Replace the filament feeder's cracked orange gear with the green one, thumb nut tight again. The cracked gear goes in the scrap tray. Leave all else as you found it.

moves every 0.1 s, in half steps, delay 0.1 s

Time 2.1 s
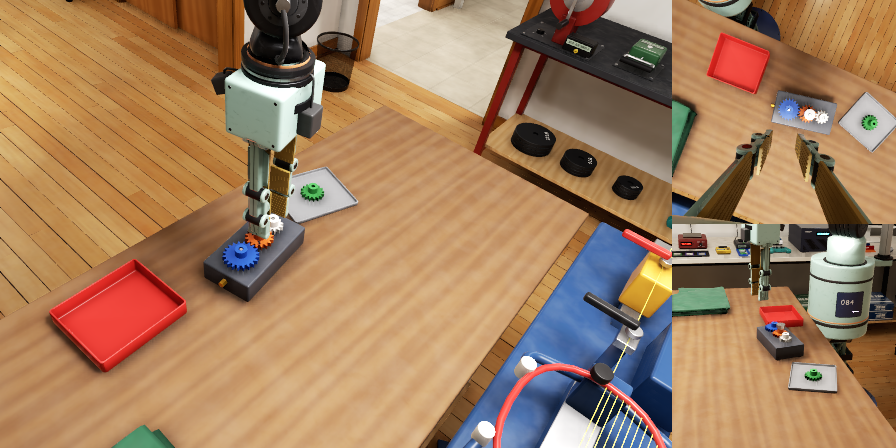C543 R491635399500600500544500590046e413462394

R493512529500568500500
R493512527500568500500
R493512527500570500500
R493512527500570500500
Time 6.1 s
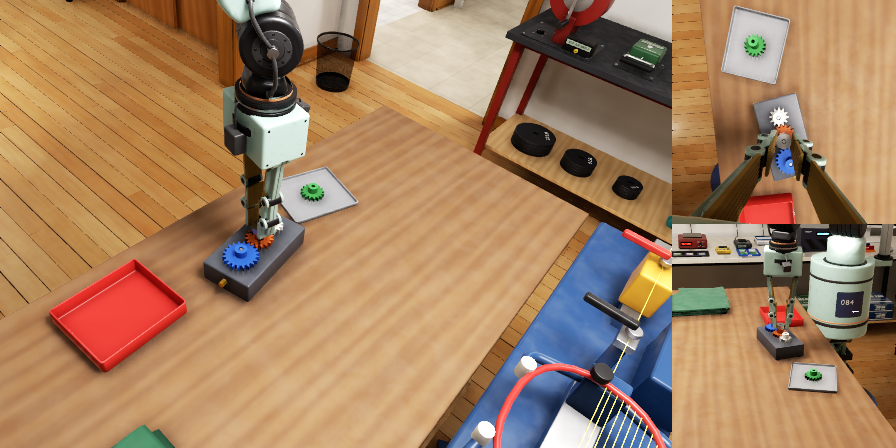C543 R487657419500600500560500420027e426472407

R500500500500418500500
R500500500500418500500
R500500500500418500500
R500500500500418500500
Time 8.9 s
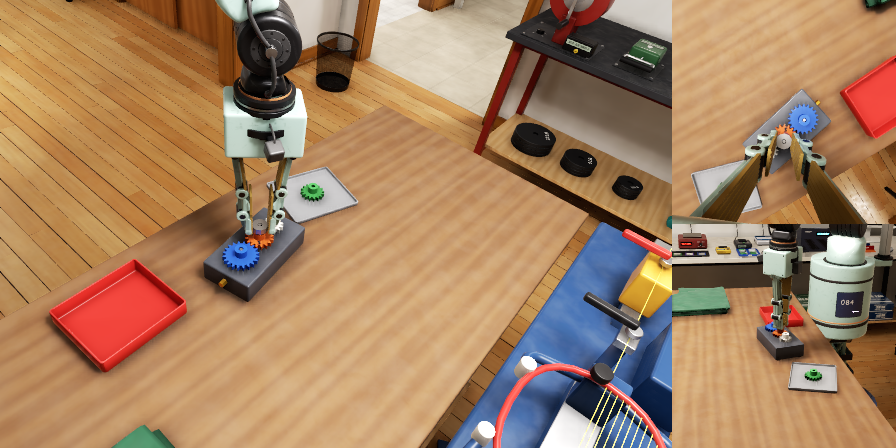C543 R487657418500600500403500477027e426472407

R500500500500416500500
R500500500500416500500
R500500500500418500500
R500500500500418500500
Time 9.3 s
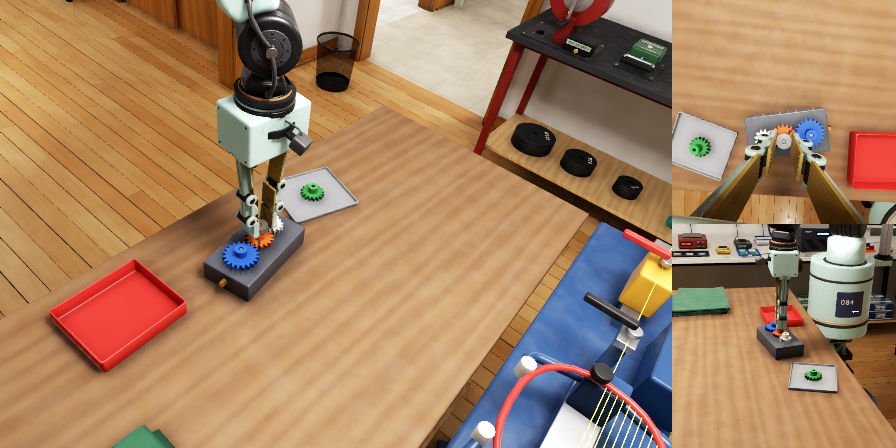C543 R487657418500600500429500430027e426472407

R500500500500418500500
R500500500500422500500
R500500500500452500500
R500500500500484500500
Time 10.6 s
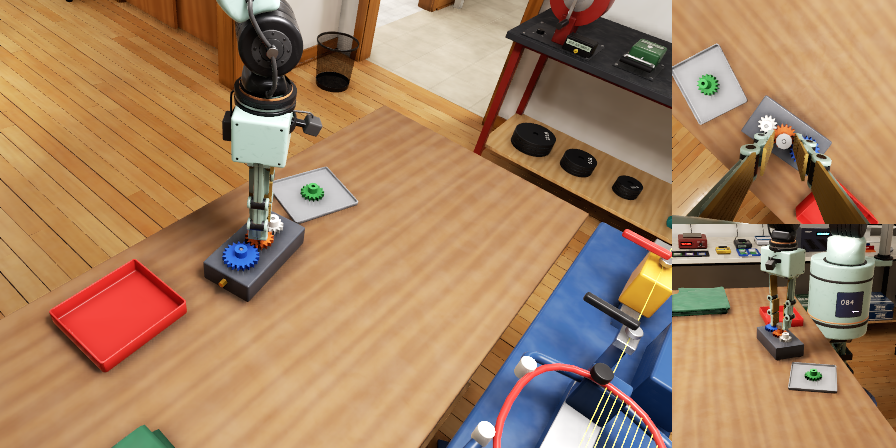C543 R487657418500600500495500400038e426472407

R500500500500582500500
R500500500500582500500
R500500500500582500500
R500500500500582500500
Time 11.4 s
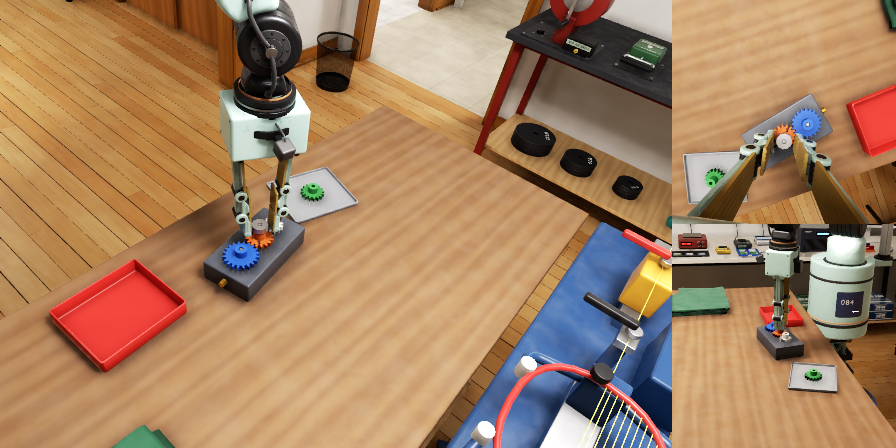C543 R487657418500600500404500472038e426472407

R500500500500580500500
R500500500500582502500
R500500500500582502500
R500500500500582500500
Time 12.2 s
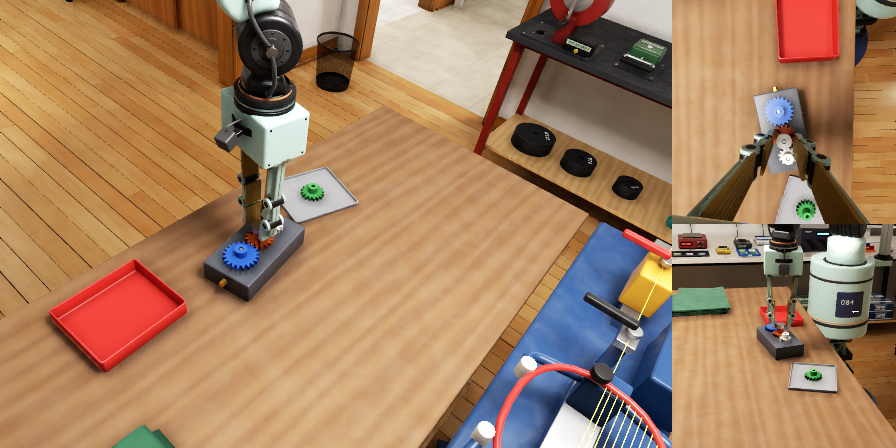C543 R487657418500600500442500581038e426472407

R500500500500582500500
R500500500500582500500
R500500500500582500500
R500500500500582500500
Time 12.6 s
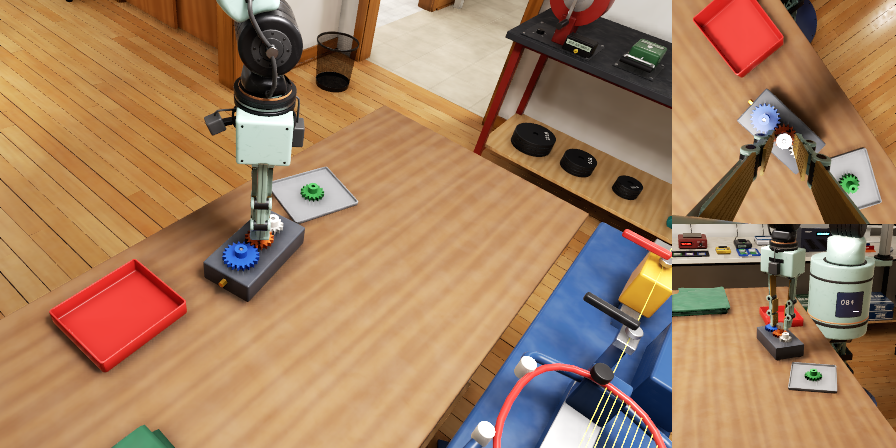C543 R487657418500600500499500600038e426472407

R500502500500580500500
R500500500500582500500
R500500500500582500500
R500500500500582500500
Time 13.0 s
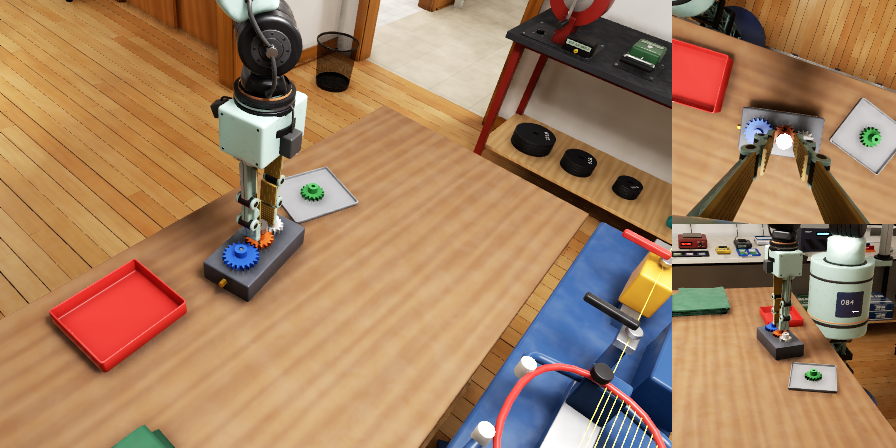C543 R487657418500600500551500586038e426472407

R500500500500580500500
R500500500500580500500
R500500500500582500500
R500500500500582500500
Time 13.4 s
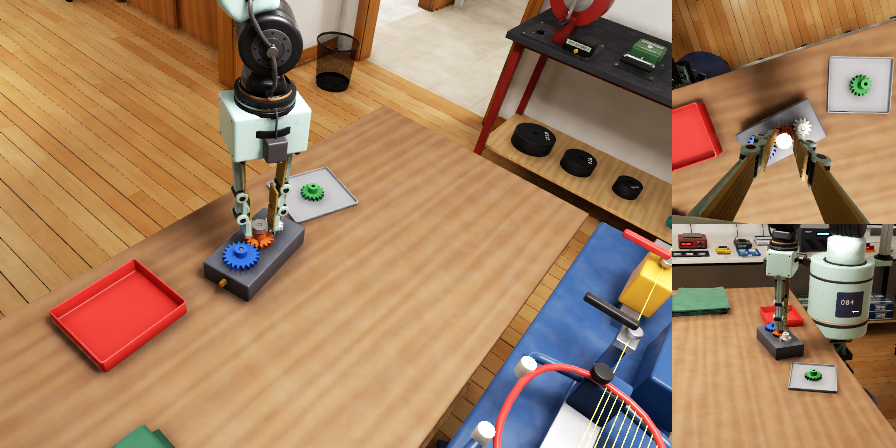C543 R487657418500600500594500534038e426472407

R500500500500582500500
R500500500500580500500
R500500500500580500500
R500500500500582500500
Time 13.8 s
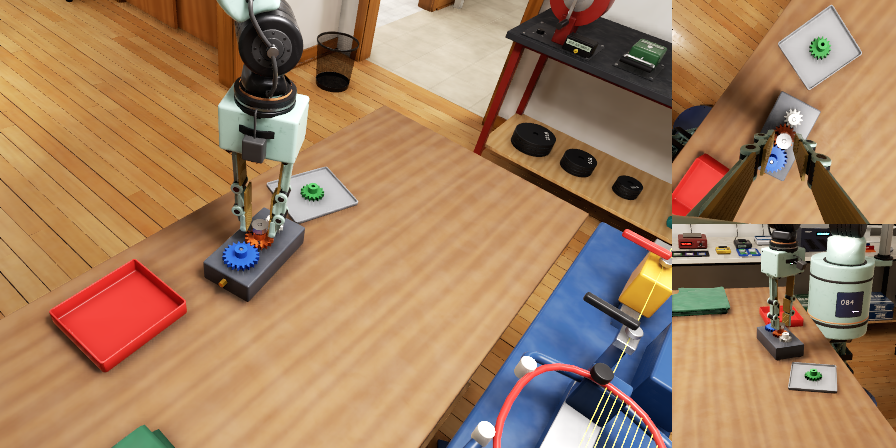C543 R487657418500600500596500473038e426472407

R500500500500580500500
R500500500500554500500
R500500500500522500500
hold
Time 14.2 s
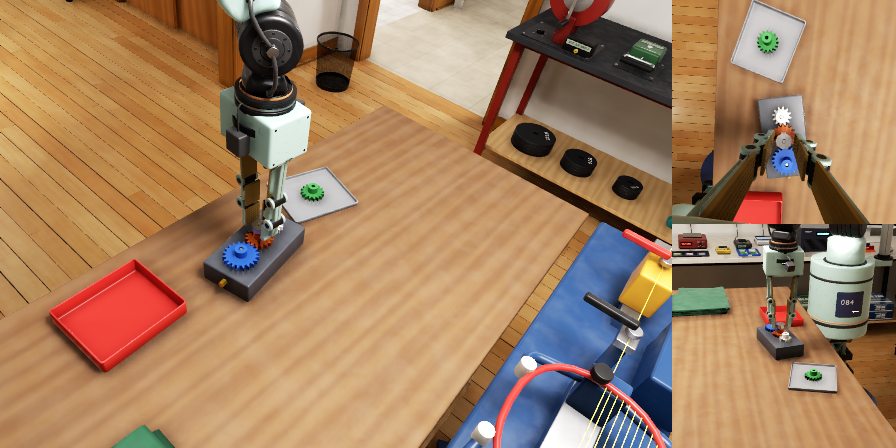C543 R487657418500600500569500428038e426472407

R500500500500498500462
hold
hold
hold
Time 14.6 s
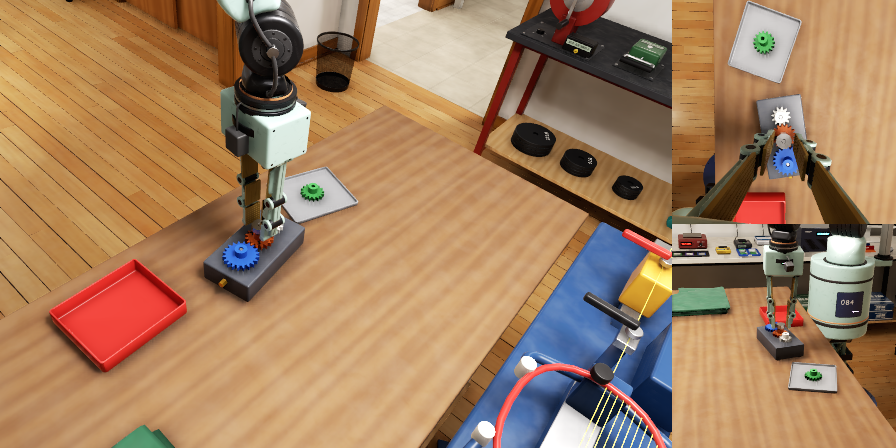C543 R487657418500600500568500427037e426472407

hold
hold
R500500500500498500500
R500500500500472500500
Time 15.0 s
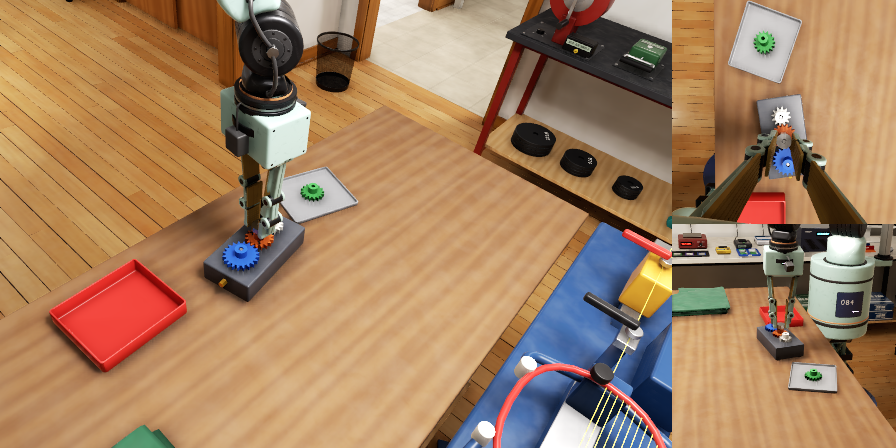C543 R487657418500600500568500427027e426472407

R500500500500440500500
R500500500500422500500
R500500500500418500500
R500500500500418500500
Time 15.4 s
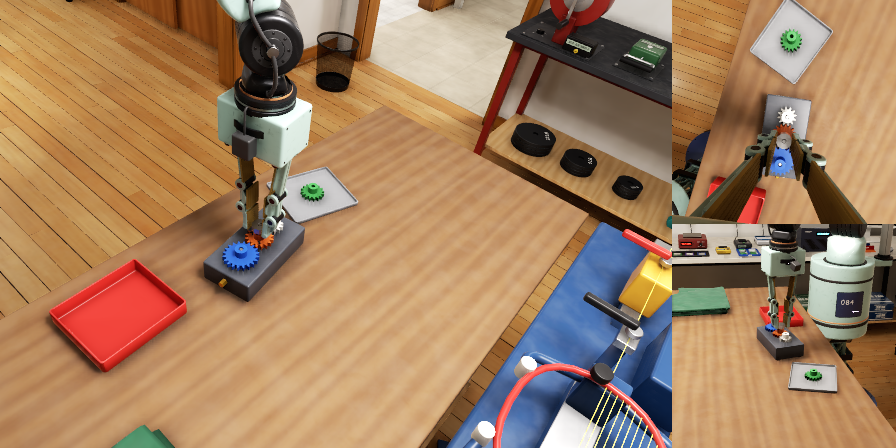C543 R487657418500600500590500457027e426472407

R500500500500420500500
R500500500500420500500
R500500500500418500500
R500500500500418500500
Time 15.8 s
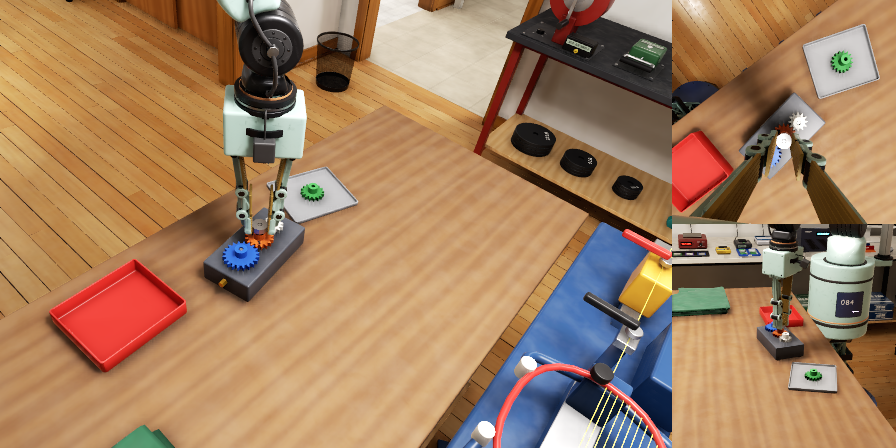C543 R487657418500600500599500516027e426472407

R500500500500418500500
R500500500500418500500
R500500500500418500500
R500500500500418500500
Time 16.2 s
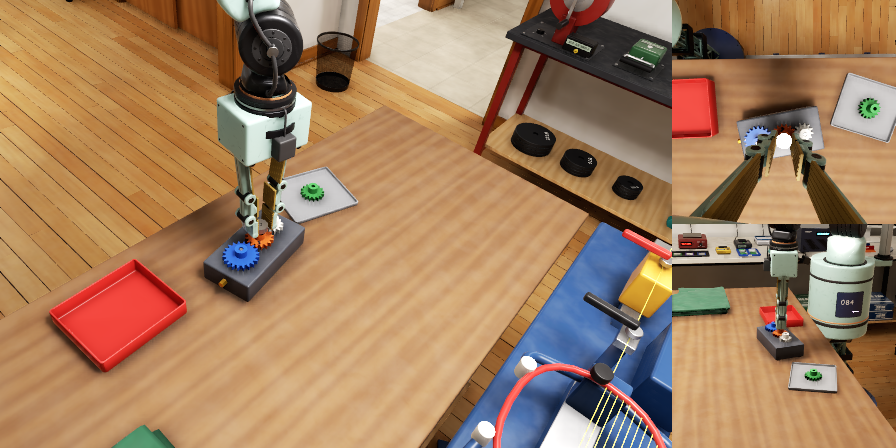C543 R487657418500600500576500565027e426472407

R500500500500418500500
R500500500500420500500
R500500500500420500500
R500500500500418500500
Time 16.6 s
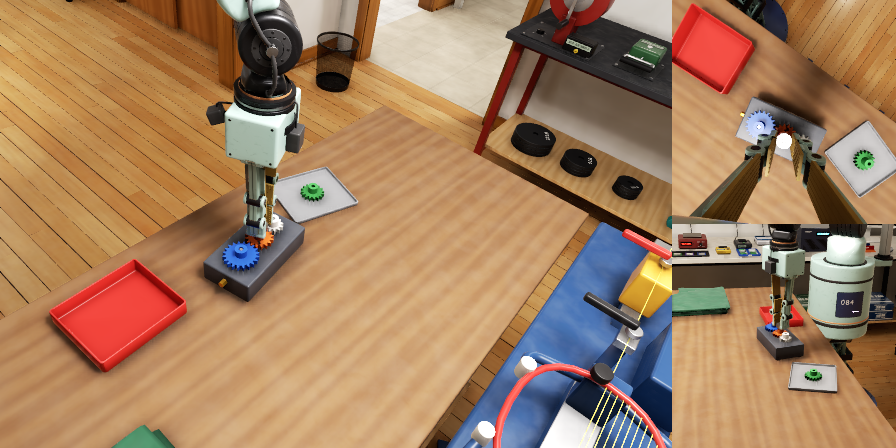C543 R487657419500600500517500599027e426472407

R500500500500418500500
R500500500500418500500
R500500500500418500500
R500500500500418500500
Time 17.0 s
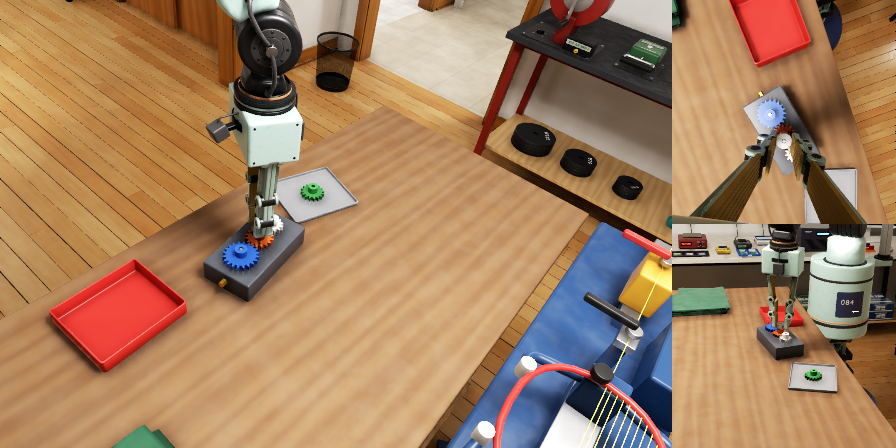C543 R487657419500600500457500590027e426472407

R500500500500418500500
R500500500500420500500
R500500500500420500500
R500500500500418500500
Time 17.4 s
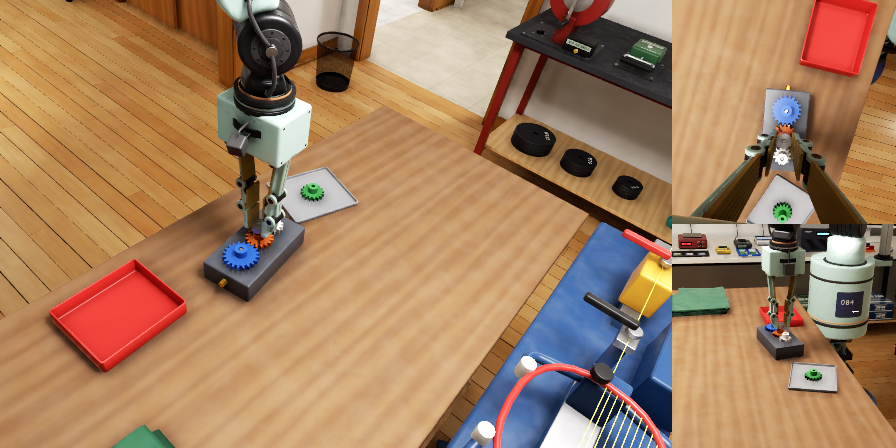C543 R487657419500600500417500555027e426472407

R500500500500418500500
R500500500500418500500
R500500500500418500500
R500500500500418500500
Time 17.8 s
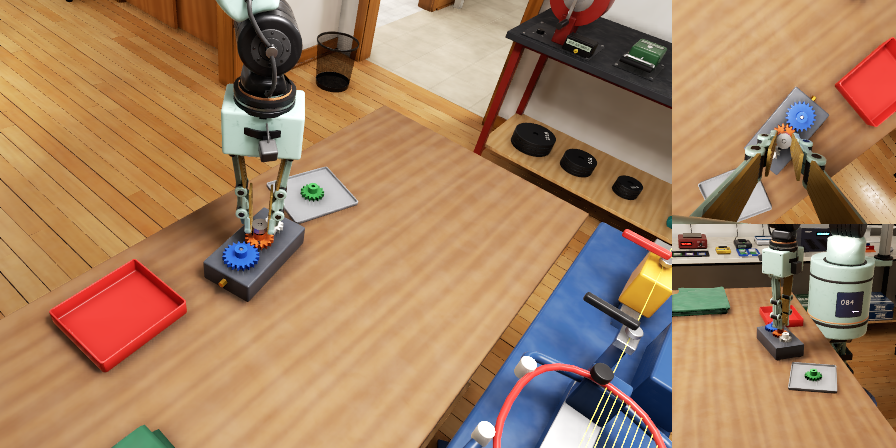C543 R487657419500600500401500489027e426472407

R500500500500418500500
R500500500500418500500
R500500500500418500500
R500500500500420500500
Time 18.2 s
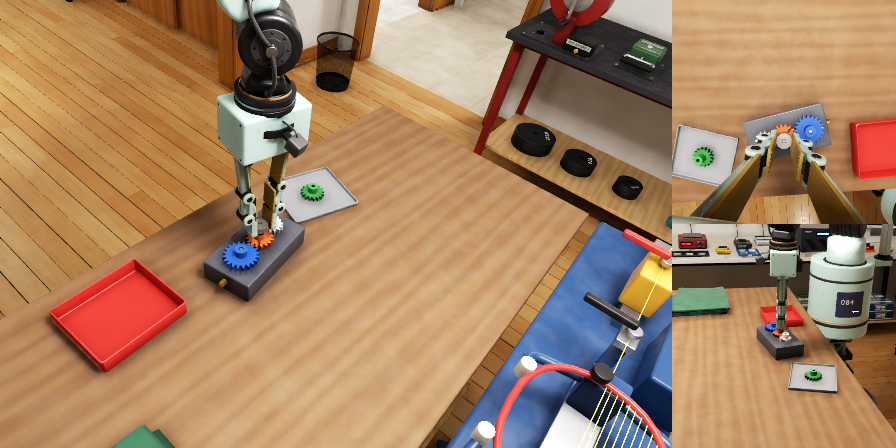C543 R487657419500600500420500440027e426472407

R500500500500420500500
R500500500500418500500
R500500500500426500500
R500500500500456500500
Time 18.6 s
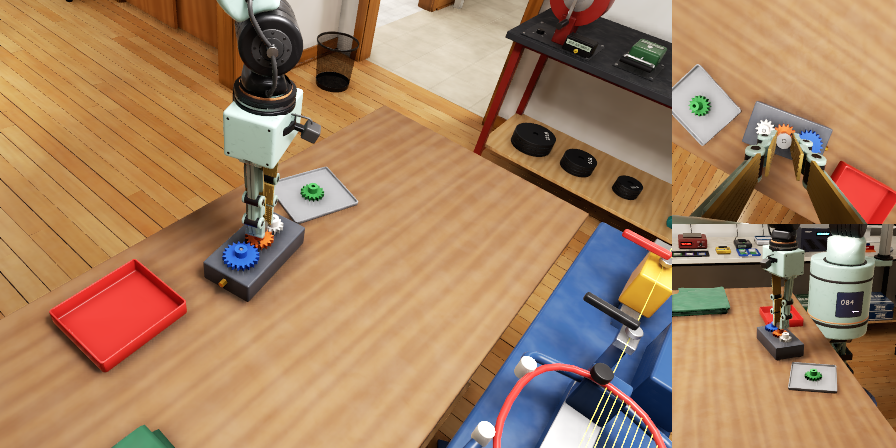C543 R487657419500600500477500403027e426472407

hold
R500500500500498500500
hold
hold
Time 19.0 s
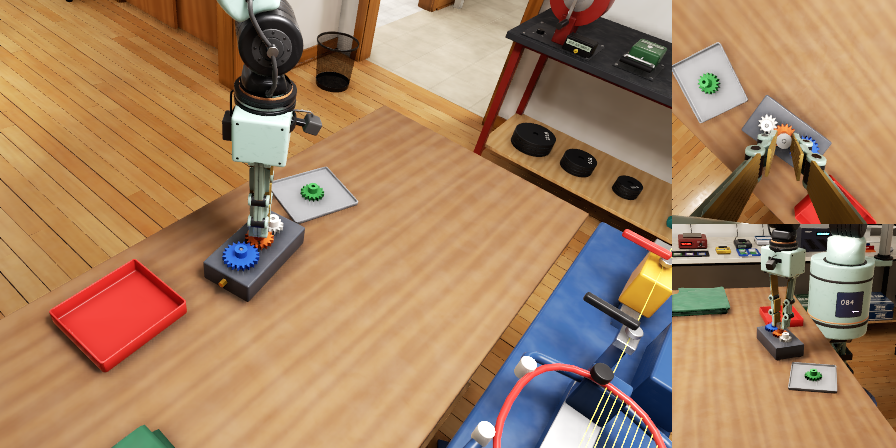C543 R487657419500600500496500400027e426472407

R500500500500500500511
hold
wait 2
R500500500500508500500
R500500500500538500500
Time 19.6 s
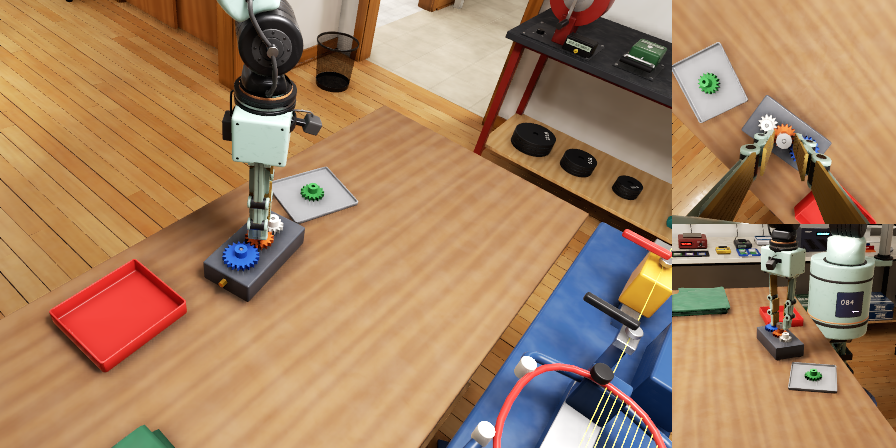C543 R487657419500600500497500400038e426472407

R500500500500568500500
R500500500500580500500
R500500500500582500500
R500500500500582500500
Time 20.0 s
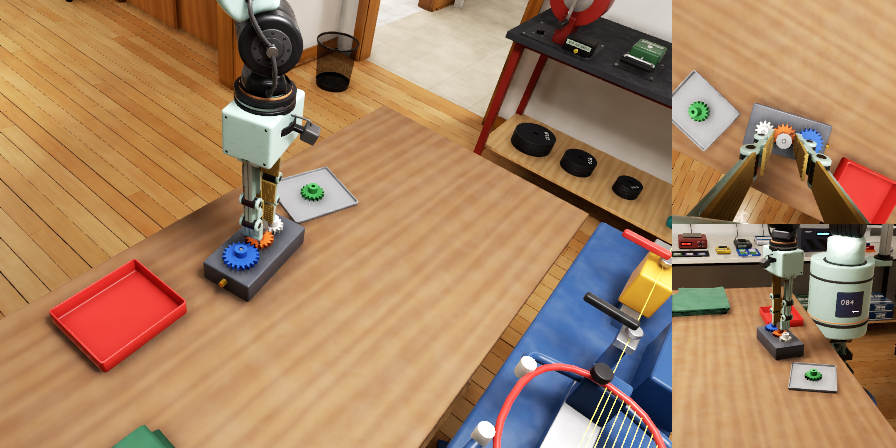C543 R487657419500600500456500410038e426472407

R500500500500582500500
R500500500500580500500
R500500500500580500500
R500500500500582500500
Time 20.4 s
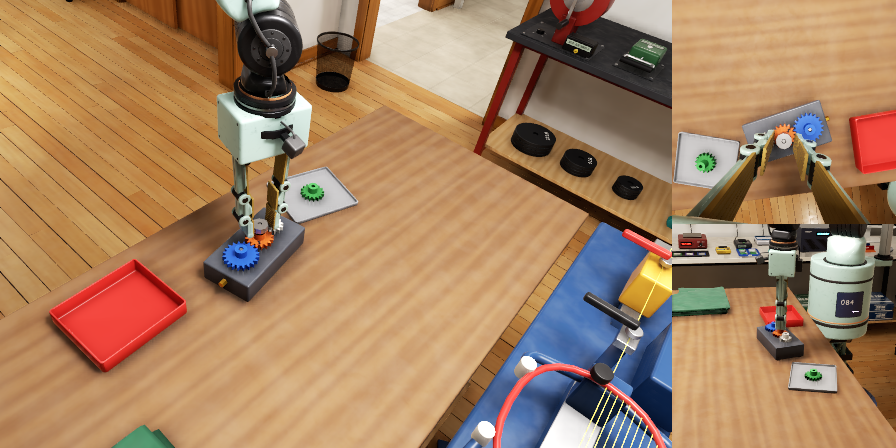C543 R487657419500600500416500446038e425472407

R500500500500582500500
R500500500500582500500
R500500500500582500500
R500500500500582500500
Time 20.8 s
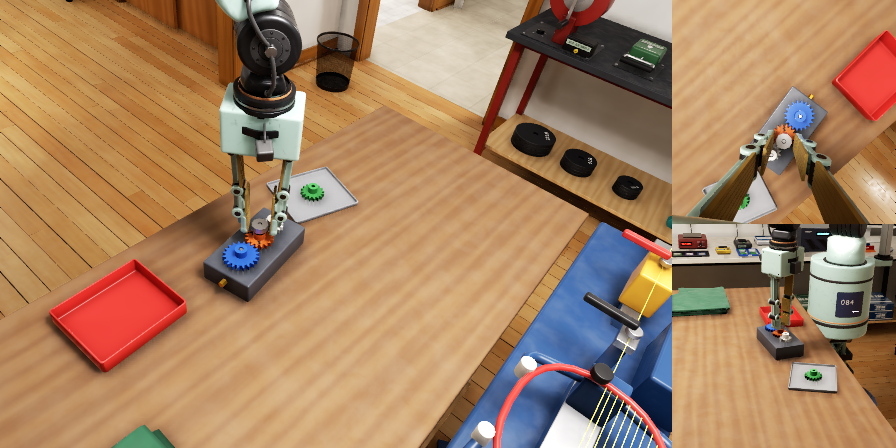C543 R487657418500600500401500512038e425472407

R500500500500582500500
R500500500500580502500
R500500500500580502500
R500500500500582500500
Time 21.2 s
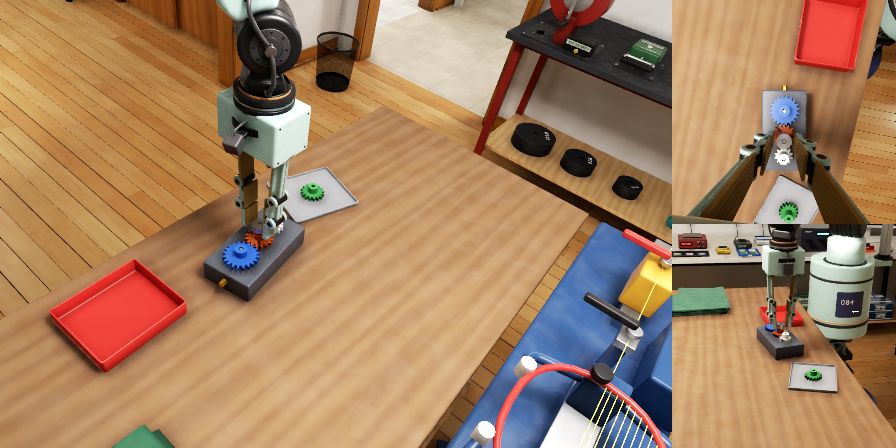C543 R487657418500600500426500567038e425472407

R500500500500582500500
R500500500500582500500
R500500500500582500500
R500500500500580500500
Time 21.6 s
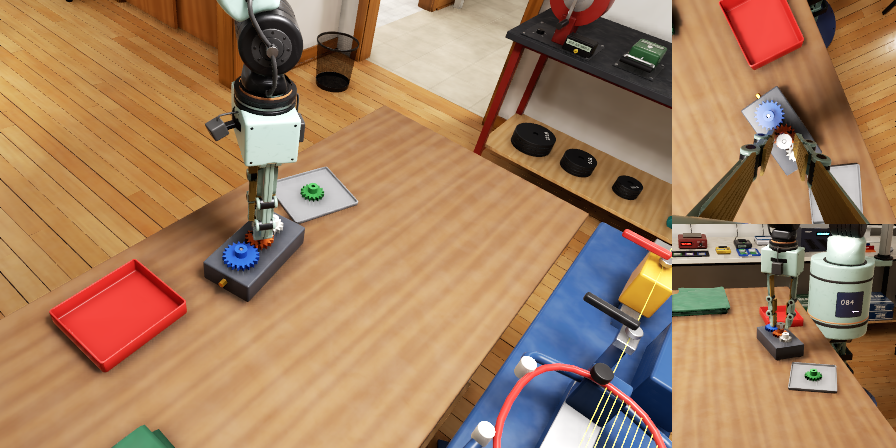C543 R487657418500600500471500596038e426472407

R500500500500580500500
R500500500500582500500
R500500500500582500500
R500500500500582500500
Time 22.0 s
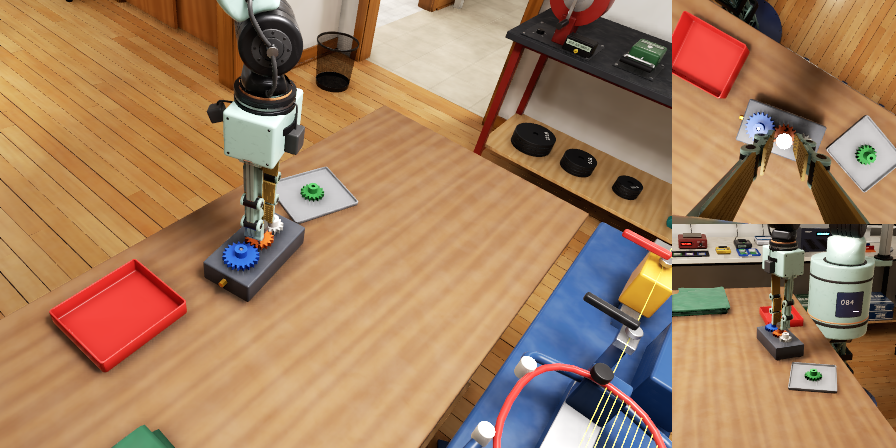C543 R487657418500600500531500595038e425472407

R500500500500582500500
R500500500500580500500
R500500500500580500500
R500500500500582500500
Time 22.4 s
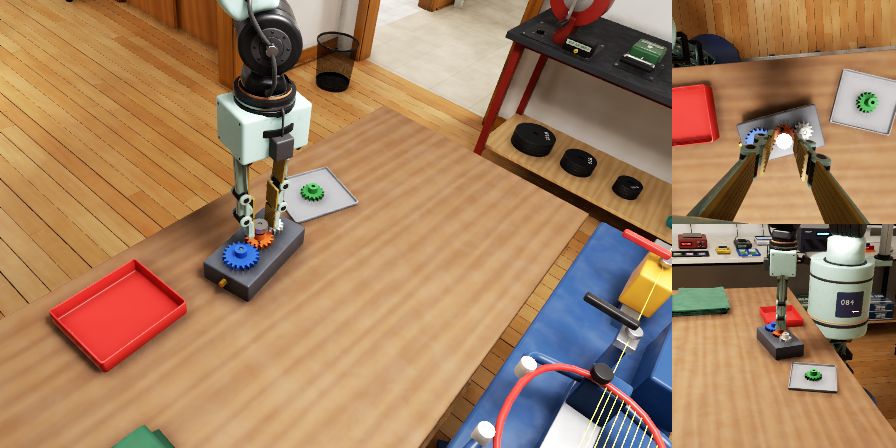C543 R487657418500600500585500553038e425472407

R500500502500582500500
R500500500500582500500
R500500500500582500500
R500500500500582500500
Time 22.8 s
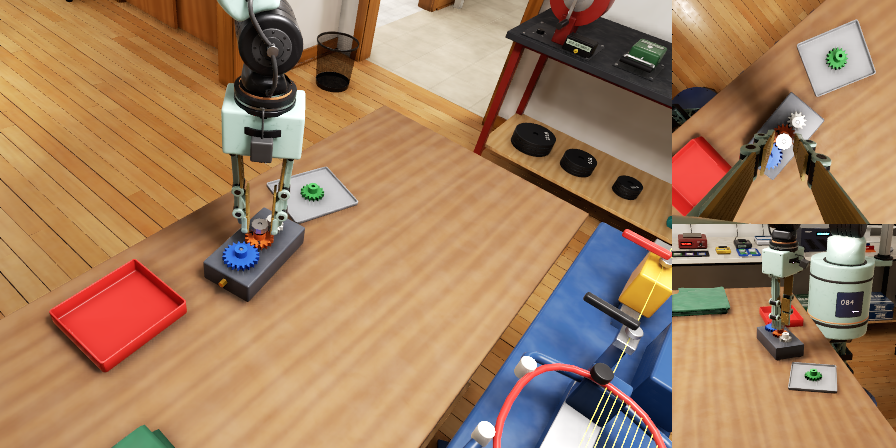C543 R487657419500600500600500502038e426472407

R500500500500580500500
R500500500500580500500
R500500500500566500500
R500500500500534500500
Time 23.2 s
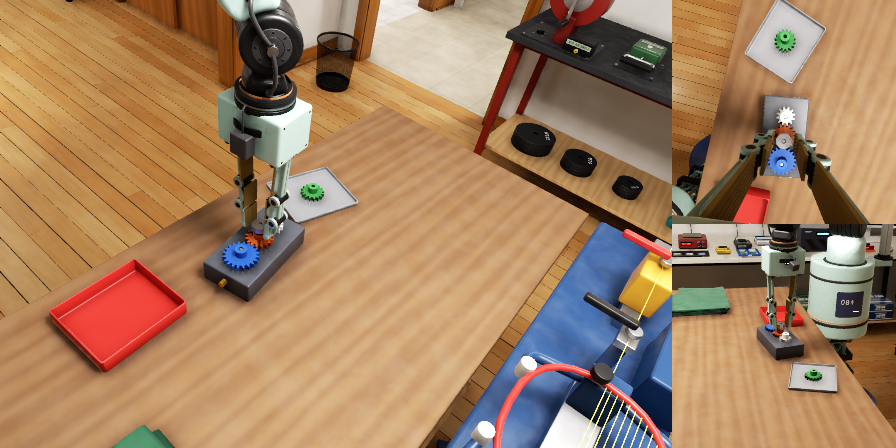C543 R487657418500600500579500438038e426472407

hold
R500500500500500500500
R500500500500500500462
hold
